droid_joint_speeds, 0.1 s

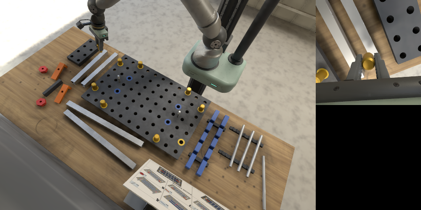R joints 60 36 -3 91 11 46 -49, 338 -515 90, 15 -6 -99, -34 -94 1, 23. Torso joints 520. Base. Camera 838 110 807, -45 -21 -87, -52 85 7

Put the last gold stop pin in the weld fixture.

[-0.26, -0.32, 0.10, 0.55, -0.04, -0.19, 0.08, 1.00, 0.000, 0.000, 0.000, 0.00]
